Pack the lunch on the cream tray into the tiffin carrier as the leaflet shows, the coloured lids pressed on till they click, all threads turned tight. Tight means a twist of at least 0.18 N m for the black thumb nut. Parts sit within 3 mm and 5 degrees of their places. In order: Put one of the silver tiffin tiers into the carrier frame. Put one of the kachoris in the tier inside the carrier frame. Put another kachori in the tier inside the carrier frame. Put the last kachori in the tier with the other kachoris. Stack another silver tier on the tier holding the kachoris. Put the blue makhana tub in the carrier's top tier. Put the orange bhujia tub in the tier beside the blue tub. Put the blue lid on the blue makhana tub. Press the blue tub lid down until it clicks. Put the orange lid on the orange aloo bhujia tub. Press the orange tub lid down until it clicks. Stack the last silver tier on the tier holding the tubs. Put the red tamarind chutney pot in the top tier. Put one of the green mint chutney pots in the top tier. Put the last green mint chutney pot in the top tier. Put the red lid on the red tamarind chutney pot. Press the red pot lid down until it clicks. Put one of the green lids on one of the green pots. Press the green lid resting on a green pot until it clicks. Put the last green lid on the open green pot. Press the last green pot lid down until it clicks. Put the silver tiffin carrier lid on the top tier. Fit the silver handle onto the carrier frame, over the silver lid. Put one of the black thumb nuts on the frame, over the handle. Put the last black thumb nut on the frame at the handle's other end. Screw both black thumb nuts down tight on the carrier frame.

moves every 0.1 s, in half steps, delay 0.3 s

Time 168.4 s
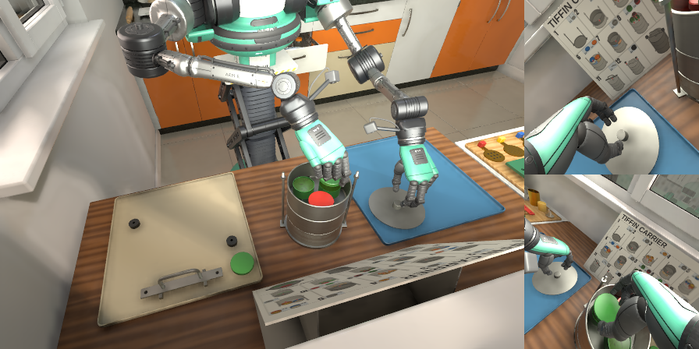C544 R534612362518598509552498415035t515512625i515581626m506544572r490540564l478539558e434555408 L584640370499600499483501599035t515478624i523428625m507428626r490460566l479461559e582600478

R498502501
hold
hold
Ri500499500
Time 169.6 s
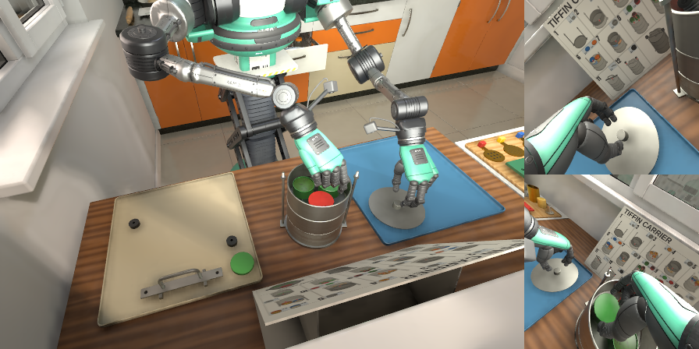C544 R534616362518598509552498414037t515511625i515582626m506544572r490540564l478539558e434556408 L584640370499600499483501599035t515478624i523428625m507428626r490460566l479461559e582600478

R500490500l501500501
Rm500500501
hold
hold
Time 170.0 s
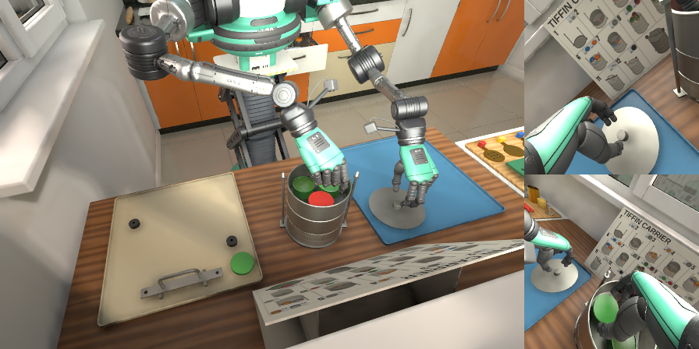C544 R534615362518598509552498414038t515510625i515583626m506543573r490540565l478539559e434556408 L584640370499600499483501599035t515478624i523428625m507428626r490460566l479461559e582600478

Rt500505500i500496500
Rt500511500i500490500
Rt500511500i500490500
Rt500501500i500499500
Rt500502499i500497499m500500499r500500499l500500499
Ri500496500m501500500r500500501l500500501
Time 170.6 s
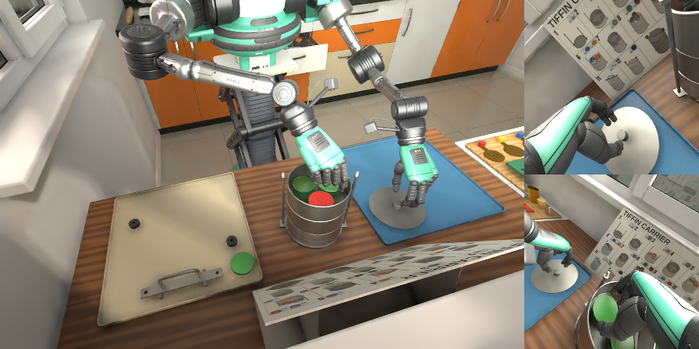C544 R534614362518598509552498414029t515516625i515577626m506543574r490540566l479539559e434556408 L584640370499600499483501599035t515478624i523428625m507428626r490460566l479461559e582600478

Rt500504500i500494500
Rt500503500m500500501r500500501l500500501
Rt500501500i500497499m499500500l500500499
Rt500502500i500497499m499500499r500500498
